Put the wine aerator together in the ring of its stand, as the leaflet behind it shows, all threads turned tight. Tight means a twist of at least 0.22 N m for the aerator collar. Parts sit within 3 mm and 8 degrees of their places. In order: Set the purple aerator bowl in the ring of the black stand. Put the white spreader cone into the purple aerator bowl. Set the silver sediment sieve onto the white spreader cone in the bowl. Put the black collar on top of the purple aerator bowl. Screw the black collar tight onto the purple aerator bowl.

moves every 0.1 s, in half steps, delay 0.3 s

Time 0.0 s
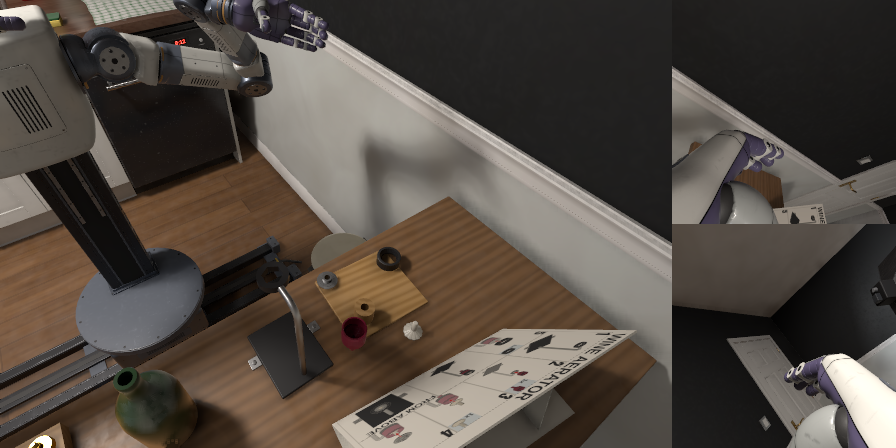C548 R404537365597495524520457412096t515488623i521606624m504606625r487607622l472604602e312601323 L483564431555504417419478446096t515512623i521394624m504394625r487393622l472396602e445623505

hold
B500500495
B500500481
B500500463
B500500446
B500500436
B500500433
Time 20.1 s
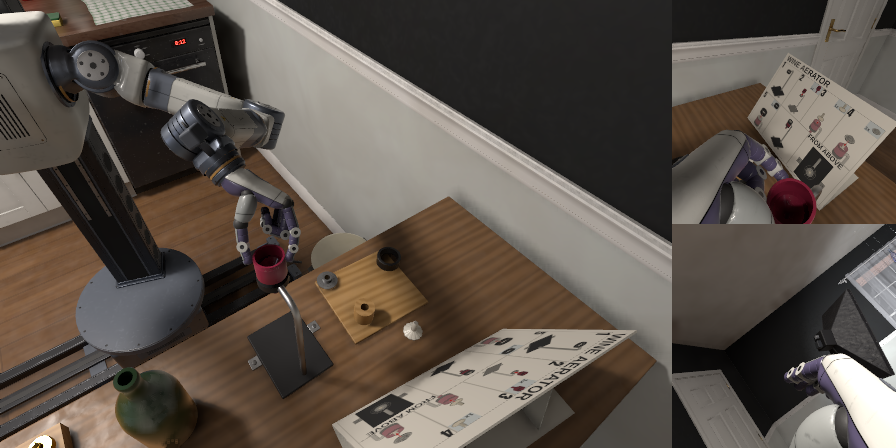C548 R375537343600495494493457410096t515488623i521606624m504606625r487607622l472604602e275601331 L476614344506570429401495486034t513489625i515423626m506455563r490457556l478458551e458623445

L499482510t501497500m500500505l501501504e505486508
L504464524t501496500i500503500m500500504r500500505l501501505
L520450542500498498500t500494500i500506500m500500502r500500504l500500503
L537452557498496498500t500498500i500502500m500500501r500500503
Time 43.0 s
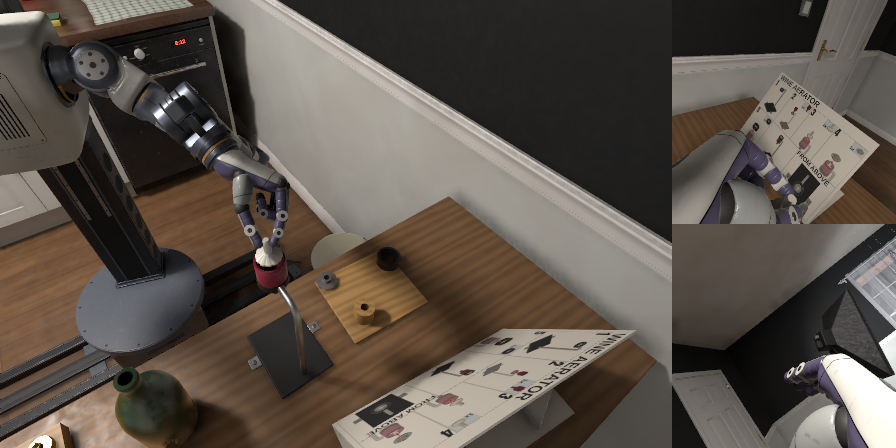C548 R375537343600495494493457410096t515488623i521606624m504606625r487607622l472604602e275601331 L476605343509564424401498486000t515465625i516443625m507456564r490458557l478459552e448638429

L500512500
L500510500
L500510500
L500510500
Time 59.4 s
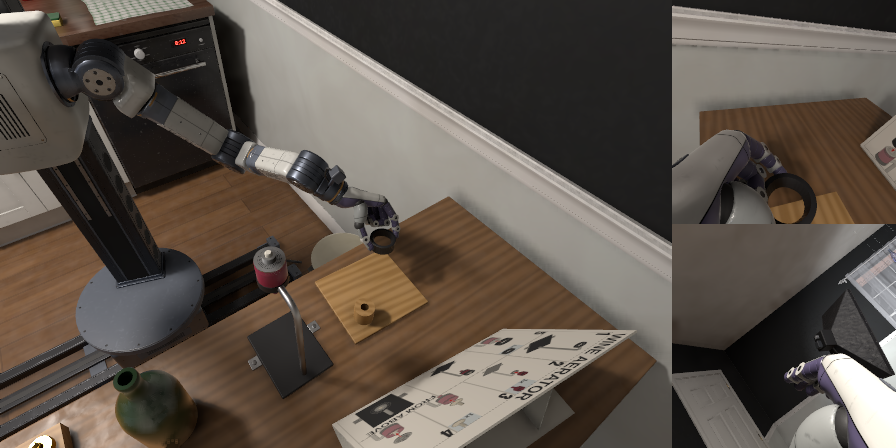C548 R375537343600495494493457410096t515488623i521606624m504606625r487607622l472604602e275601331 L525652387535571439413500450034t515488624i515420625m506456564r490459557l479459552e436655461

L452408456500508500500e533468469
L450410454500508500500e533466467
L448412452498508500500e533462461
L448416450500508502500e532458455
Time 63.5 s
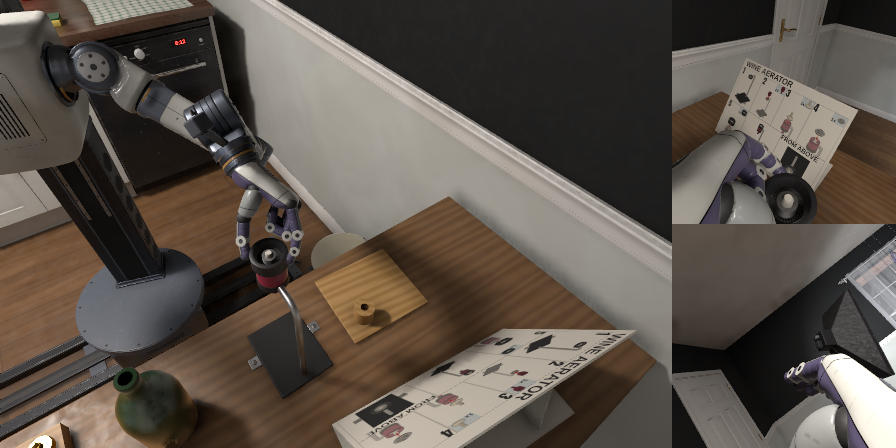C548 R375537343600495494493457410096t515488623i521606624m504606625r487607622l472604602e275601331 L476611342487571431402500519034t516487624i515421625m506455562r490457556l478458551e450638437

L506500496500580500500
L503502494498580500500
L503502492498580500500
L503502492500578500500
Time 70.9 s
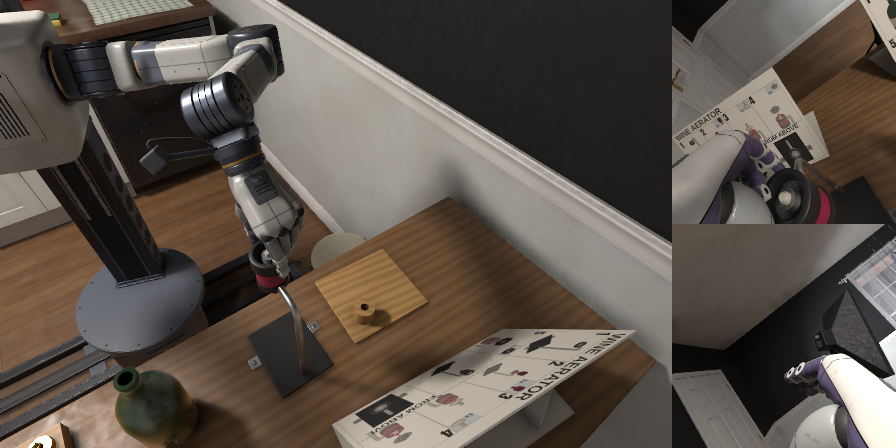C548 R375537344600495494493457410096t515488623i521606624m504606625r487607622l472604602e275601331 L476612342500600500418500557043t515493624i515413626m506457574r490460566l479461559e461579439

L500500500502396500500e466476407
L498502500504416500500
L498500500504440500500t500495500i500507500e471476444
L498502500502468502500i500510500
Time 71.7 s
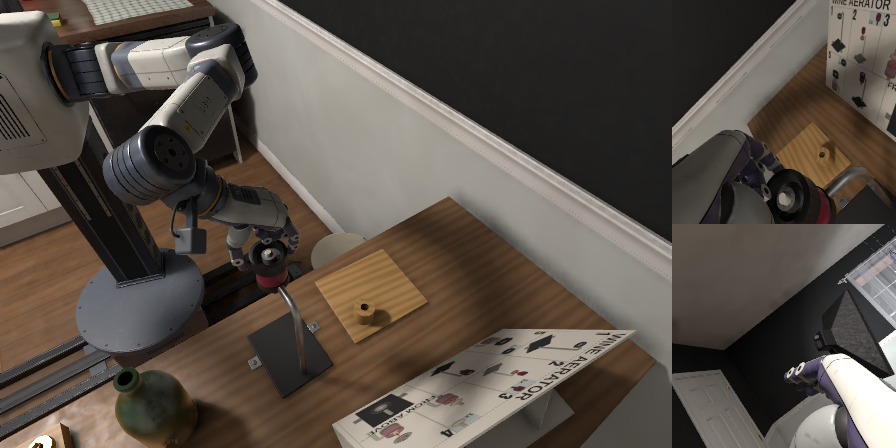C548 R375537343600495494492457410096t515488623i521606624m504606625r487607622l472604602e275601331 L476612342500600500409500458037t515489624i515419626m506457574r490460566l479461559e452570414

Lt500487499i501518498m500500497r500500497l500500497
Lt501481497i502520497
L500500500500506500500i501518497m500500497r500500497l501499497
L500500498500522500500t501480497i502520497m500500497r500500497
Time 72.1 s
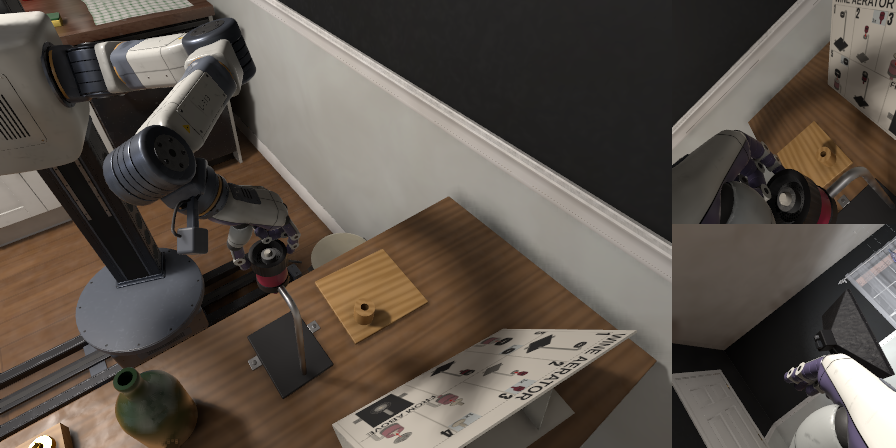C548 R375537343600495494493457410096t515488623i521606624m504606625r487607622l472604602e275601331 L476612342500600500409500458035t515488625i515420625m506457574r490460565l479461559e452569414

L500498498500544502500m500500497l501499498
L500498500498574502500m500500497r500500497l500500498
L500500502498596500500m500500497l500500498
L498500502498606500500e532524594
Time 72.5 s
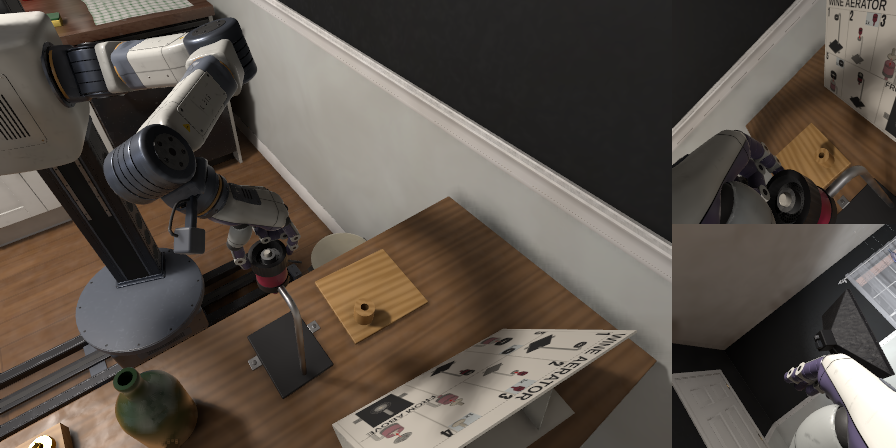C548 R375537343600495494493457410096t515488623i521606624m504606625r487607622l472604602e275601331 L476612342500600501405500468033t516487624i515420625m506456569r490460562l479460555e454570418

L498498500500608500500m500500497r500499497l500499498
L498500500500610500500
L498500500498608502500
L500500502498606502500m500499498r500499499l500499499
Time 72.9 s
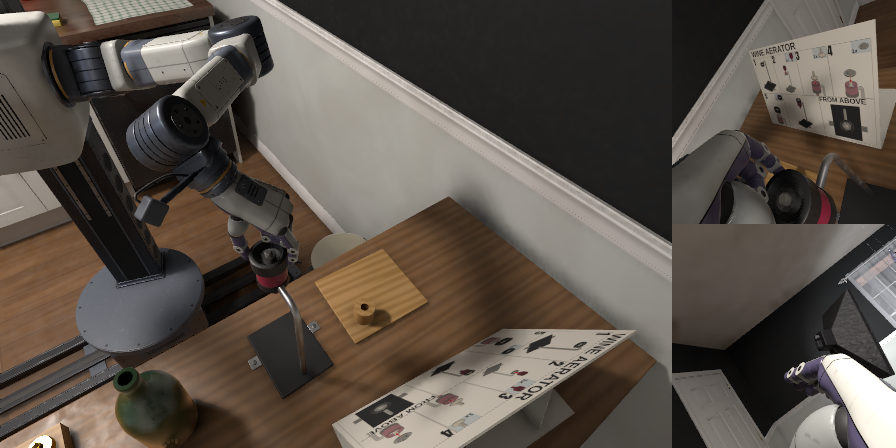C548 R375537344600495494493457410096t515488623i521606624m504606625r487607622l472604602e275601331 L476612342500600501406500534033t516487624i515420625m506456566r490460559l479460553e460574435

L500500502498602502500e504518528
L500500500498600502500
L500498500498600502500r499498499
L500500500498600502500
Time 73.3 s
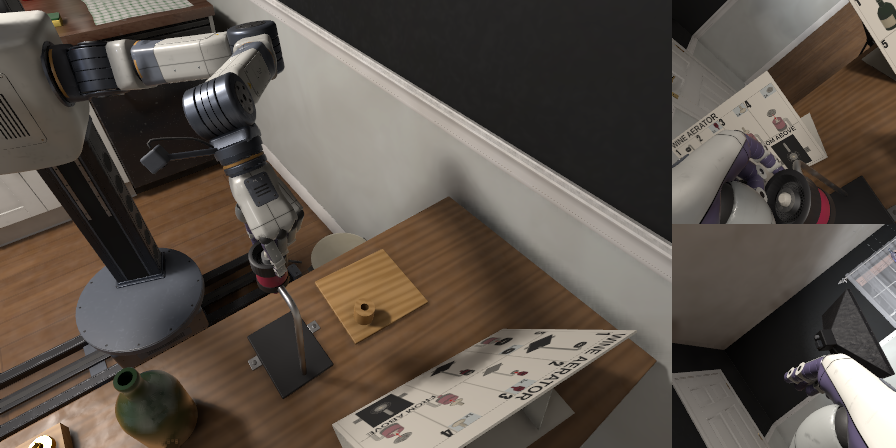C548 R375537343600495494493457410096t515488623i521606624m504606625r487607622l472604602e275601331 L476612342500600501456499590034t515487624i515420625m506456563r490459557l478458551e462581445

L500500500500600500500e493494442
L500500500500604500500
L500500500500608500500
L498500500498592502500
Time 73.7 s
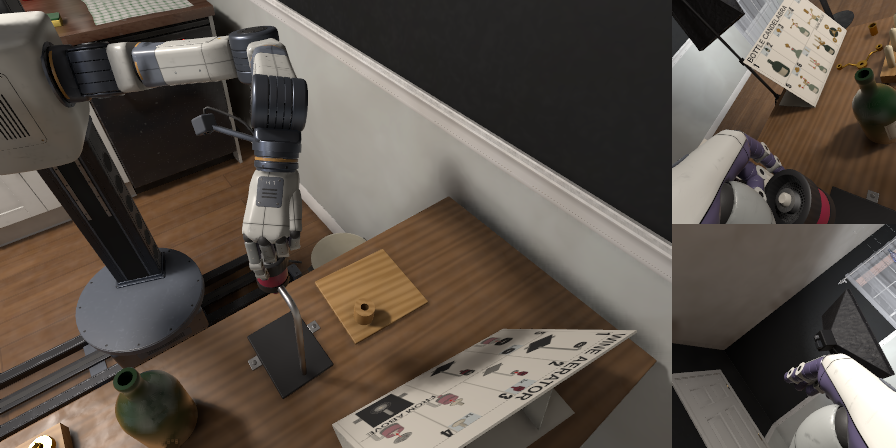C548 R375537343600495494493457410096t515488623i521606624m504606625r487607622l472604602e275601331 L476612342500600500526500597034t515487624i515420625m506455563r490457556l478458551e462581439

L498500500500572500500t500483498i501518497
L498500500500546500500t500492499i501508499
Lt500501500i500499500
L500500500502490498500t500502500i500497500
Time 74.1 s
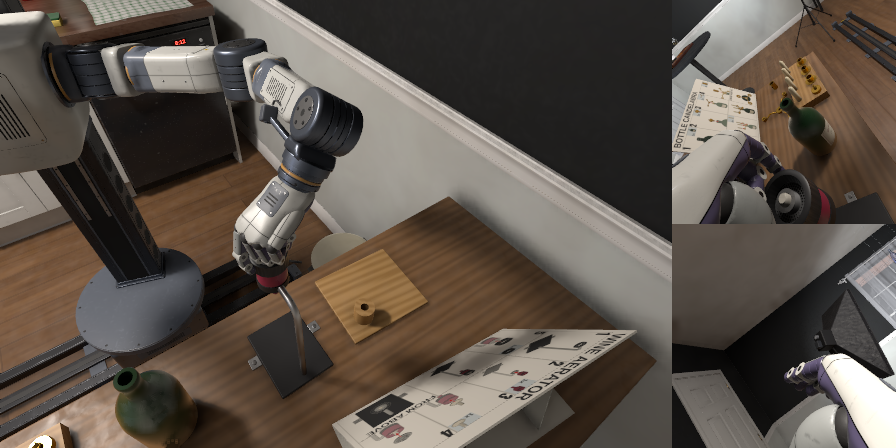C548 R375537343600495494492457410096t515488623i521606624m504606625r487607622l472604602e275601331 L476612342499600500581501558034t515487624i515420625m506455563r490457556l478458551e457580419

L500498502502462498500t500503500i500495500e523496552
L502498502500432500500t500505500i500493500m500501504r500501502l500501501
L500500502500408500500i500495500m500501506r500502506l501502505
L500500502500398500500t500502500i500498500m500500507r500501504l500501503
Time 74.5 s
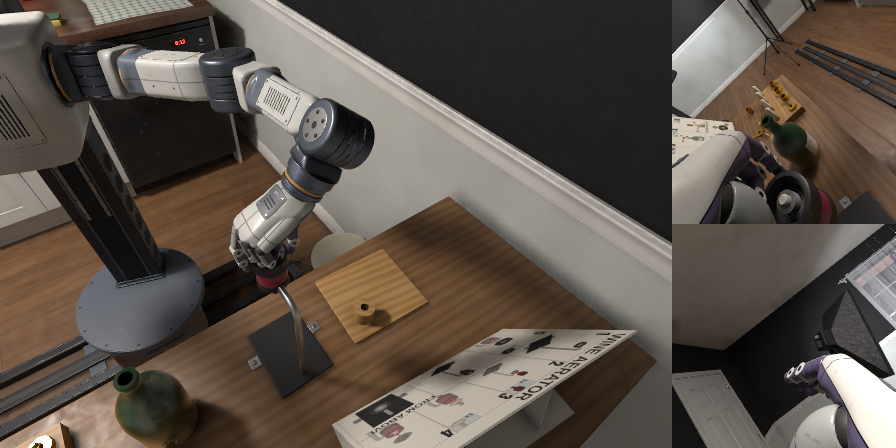C548 R375537343600495494493457410096t515488623i521606624m504606625r487607622l472604602e275601331 L476612342500600500585500552038t515490624i515418625m506455563r490457556l478458551e457580419

L500498500498396500500m500500506l501502505e514502593
L500498500498398500500m500500505r501502504l500500503
L498498500498400500500m500500504
L498500498500400498500l500500502
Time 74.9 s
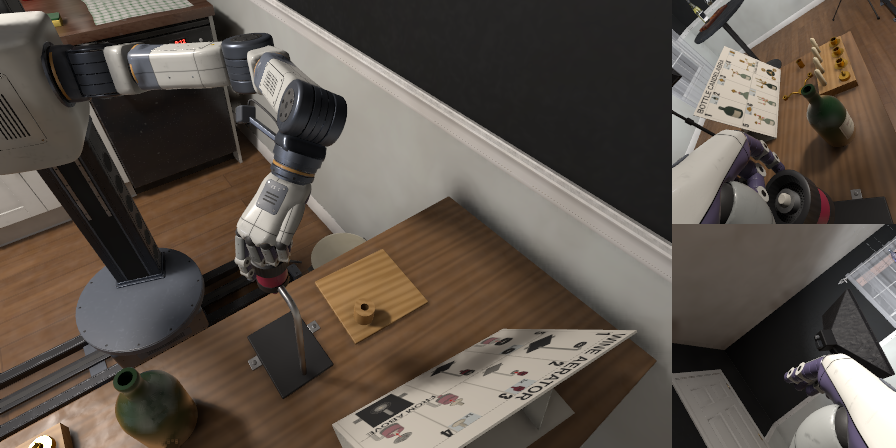C548 R375537344600495494493457410096t515488623i521606624m504606625r487607622l472604602e275601331 L476612342500600501537499593044t515494624i515413625m506456569r490459560l478459555e462581439

L500500498500398500500r500499502l501501502
L500500498500398500500e494474480
L500498498500394500500
L500498498500392498500
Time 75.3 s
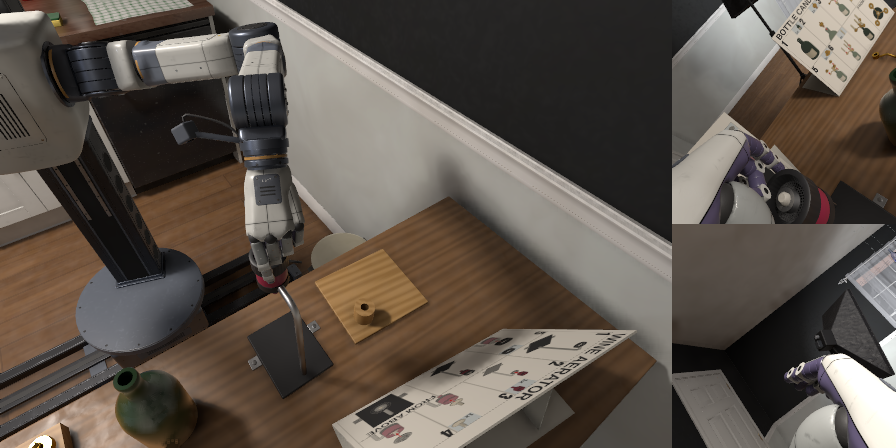C548 R375537344600495494493457410096t515488623i521606624m504606625r487607622l472604602e275601331 L476612342499600501458499591044t515494624i515413625m506456574r491461565l478460559e462580445

L500500498502390500500
L500500500502392500500e474462412
L500500500502392500500
L500500500502400500500
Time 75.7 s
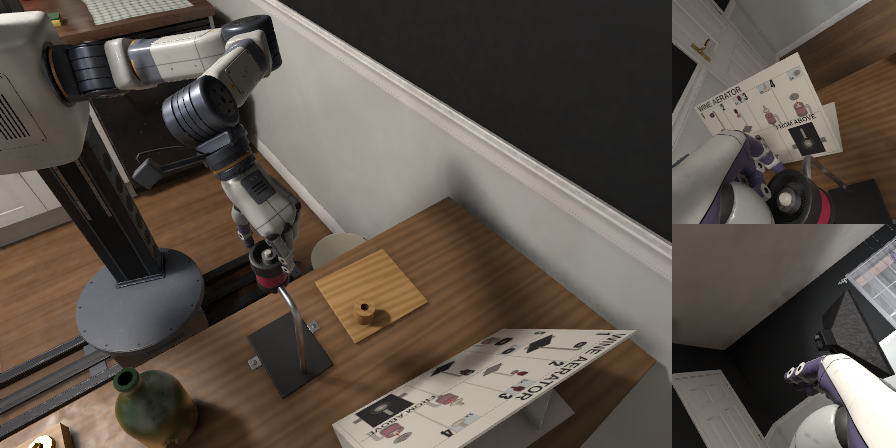C548 R375537344600495494492457410096t515488623i521606624m504606625r487607622l472604602e275601331 L476612342500600499411500546044t515494624i515413625m506456574r491460566l479461559e460574434

L498502500504418502500
L498500500504444502500t499491500i500509500e473490446
L498500500502474500500t500497500i501503500
L500498502500502500500t500499500i500501500
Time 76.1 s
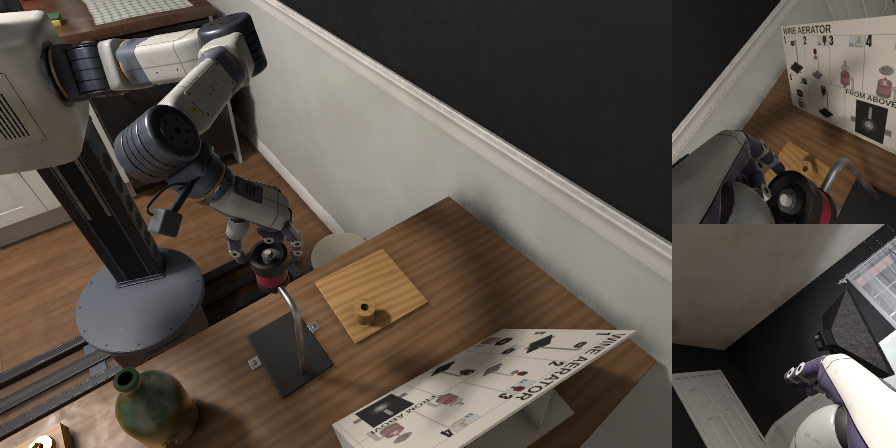C548 R375537343600495494492457410096t515488623i521606624m504606625r487607622l472604602e275601331 L476612342500600499403500474044t515494624i515413625m506456574r491460566l479461559e454570418

L500500502500528500500t500497500i500499500
L500500500500552500500
L500502500500578500500
L500500500500598500500t500499500i500502500e531516586
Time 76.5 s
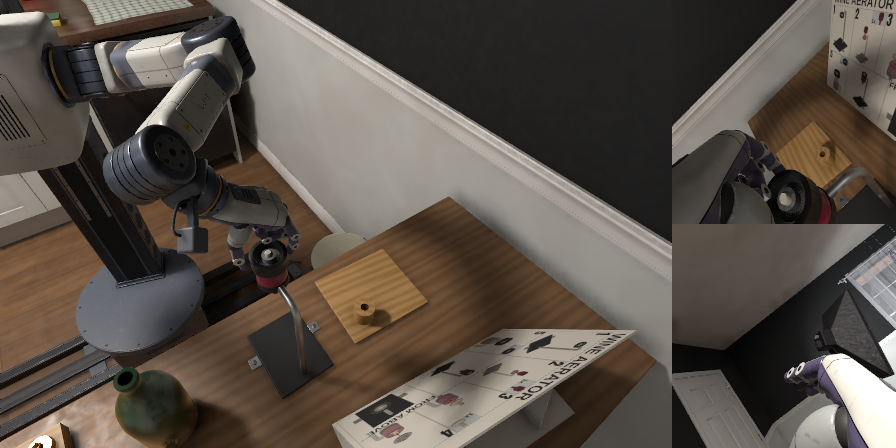C548 R375537343600495494493457410096t515488623i521606624m504606625r487607622l472604602e275601331 L476612342500600500407500462039t515490624i515416625m506456574r491460566l479461559e453569417

L500500502500608500500t501492499i501510499m500500498r500500499l500500499
L500500502500610500500t501485498i502516498m500500497r500500497l500500497
L500500502498608502500t500482498i502519498m500500497
L500500500498608502500t499483497m500500497r500500497l501500497e514532565
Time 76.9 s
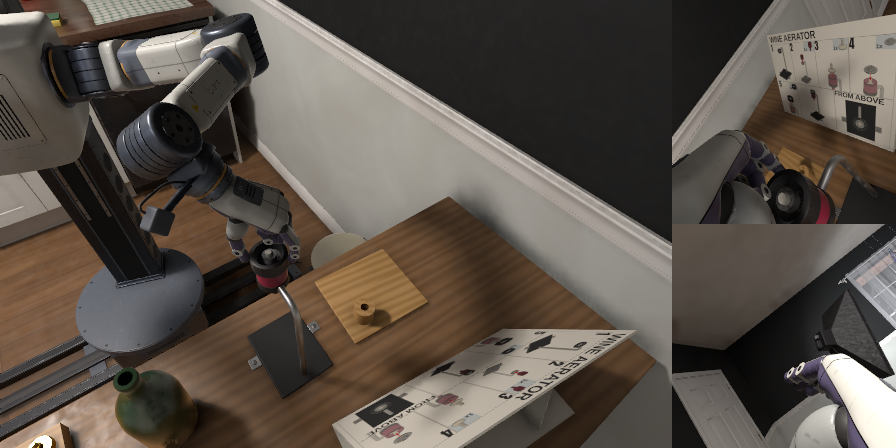C548 R375537343600495494493457410096t515488623i521606624m504606625r487607622l472604602e275601331 L476612342500600501402500520036t515487625i515417625m506456574r491460565l479461559e459572432

L500500500498606500500t499481497i501520497m500500497r499500497l501499498
L500500500498604500500t500481497m500500497l501499498
L502500500498602502500m500500497r500500497l500500498
L502500500498600502500
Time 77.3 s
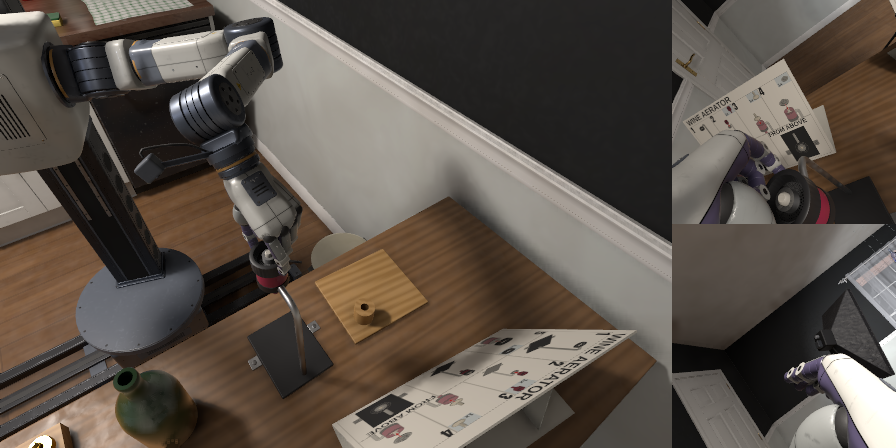C548 R375537344600495494493457410096t515488623i521606624m504606625r487607622l472604602e275601331 L475612342500600501451499587033t516485624i515419625m506456570r490460561l479460556e462579444

L502500500498600502500m500500497r500499497l500500498e497498460
L500500500498604502500
L500500498498604500500m500500497l500499498
L500502498500606500500
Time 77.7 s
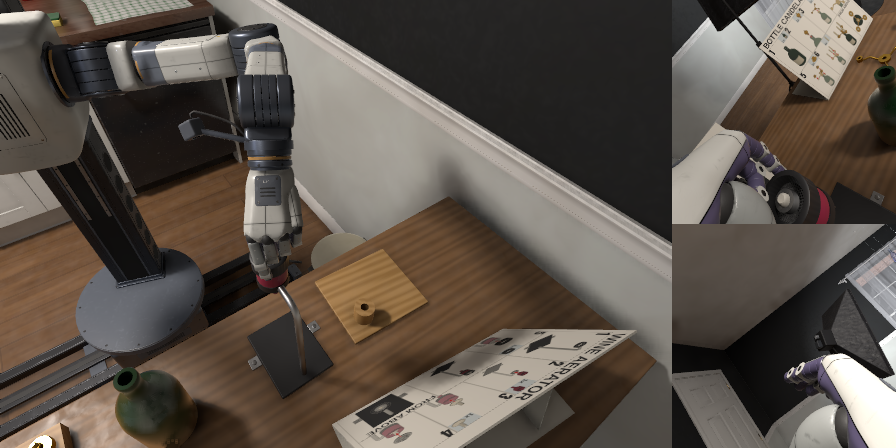C548 R375537343600495494493457410096t515488623i521606624m504606625r487607622l472604602e275601331 L476612342500600501512499599033t516486624i514419625m506456567r490460559l479460554e462581441

L500500498500588502500m500499498r500499499l500499499
L498500498500568502500t499484498i502516499
L498502498500540502500t500494500i501506500m500500501
L498500498502518502500t500501500i500499500m500501501r500501501l500501500
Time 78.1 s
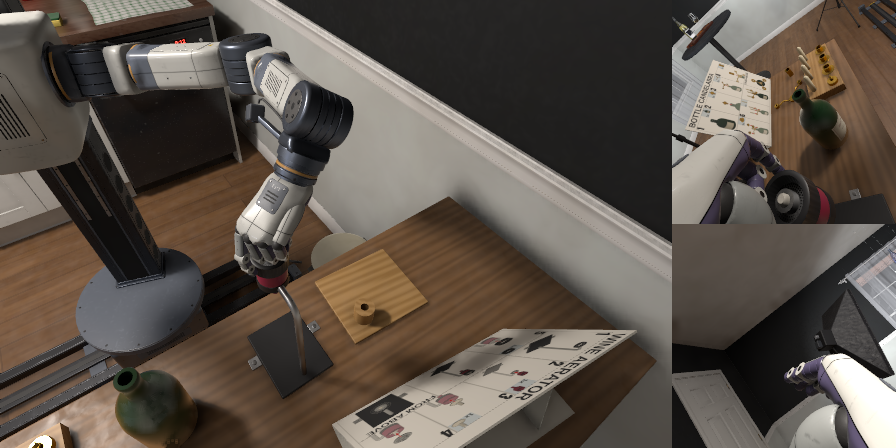C548 R375537343600495494492457410096t515488623i521606624m504606625r487607622l472604602e275601331 L476612342500600500579500561033t516486624i514419625m506456563r490459557l478459551e458580422

Lt500502500i499497500
L498502500t500504500i500495500
Lt499506500i500494500m500501504r500500502l501501503
Lt498506500i500497500m500500506r500501506
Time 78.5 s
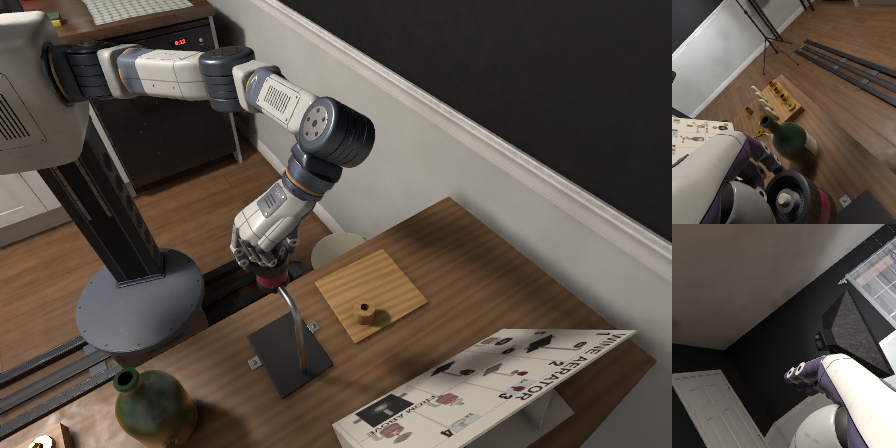C548 R375537344600495494493457410096t515488623i521606624m504606625r487607622l472604602e275601331 L476612342500600500589500545036t516488625i515418625m506456564r490459557l478459551e454580414

Lt499503500i500499500m500501507l500499504
Lm500500506r500500503l500500505
Lt500499500m500500504r500500502
L500500500500480498500r500500502l501501503e513494535
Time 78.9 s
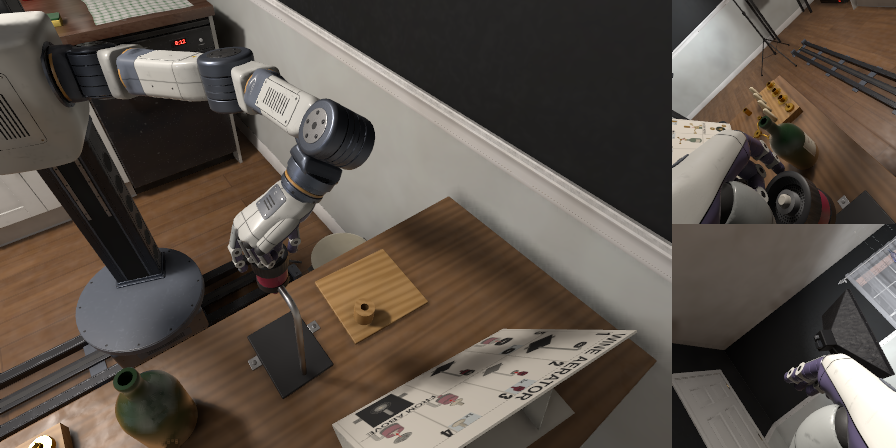C548 R375537343600495494493457410096t515488623i521606624m504606625r487607622l472604602e275601331 L476612342499600500589500545045t515494625i515413625m506457570r490460562l479460555e455580414

L500498500500454498500m500499501
L500498504498426498500r500500502
L500498504498404500500m500500501
L500498502498396500500e521504607
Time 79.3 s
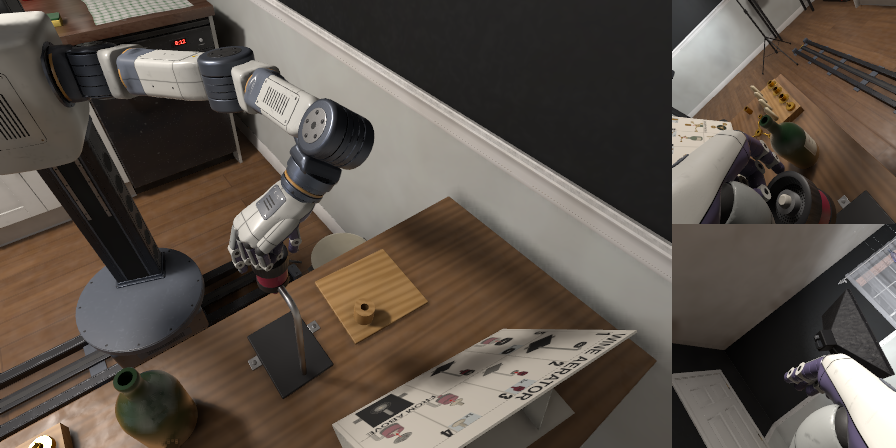C548 R375537343600495494493457410096t515488623i521606624m504606625r487607622l472604602e275601331 L476612342500600501584499554044t515494625i515413625m506457573r490460564l479461559e457579420

L500498498498394500500
L498498498498398500500
L498498498498402500500
L498498500498402500500
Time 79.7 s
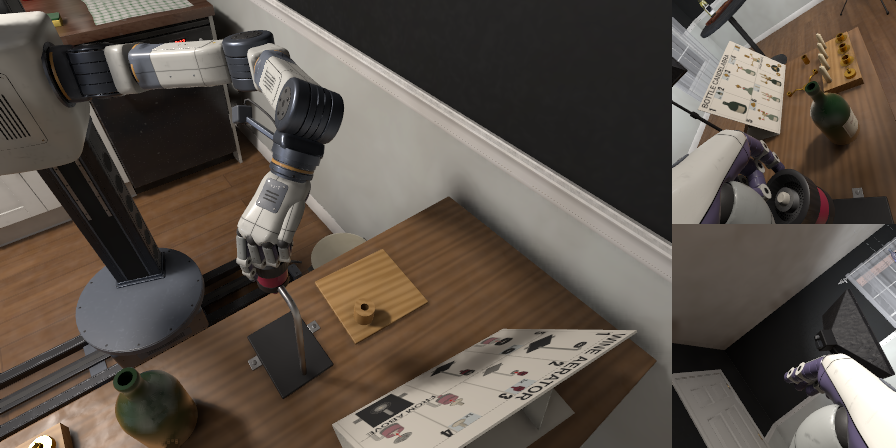C548 R375537344600495494493457410096t515488623i521606624m504606625r487607622l472604602e275601331 L476612342501600501533499594044t515494625i515413625m506457574r491460566l479461559e462580441

L500500500498402500500e498486498
L500500498498400500500
L500498498500396500500e490466457
L500500498500394500500
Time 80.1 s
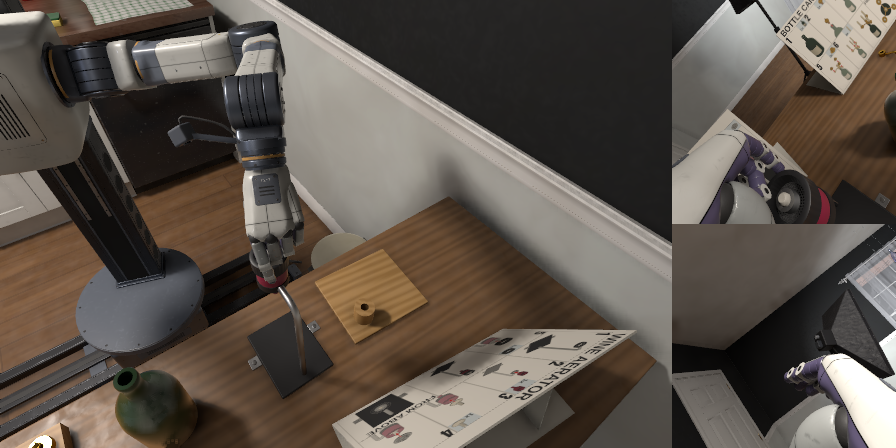C548 R375537344600495494493457410096t515488623i521606624m504606625r487607622l472604602e275601331 L476612342500600500463500593044t515494625i515413625m506457574r491460566l479461559e462579446

L500498498502390500500
L500502500502390500500e472462410
L500500498502390500500
L498500500502402500500
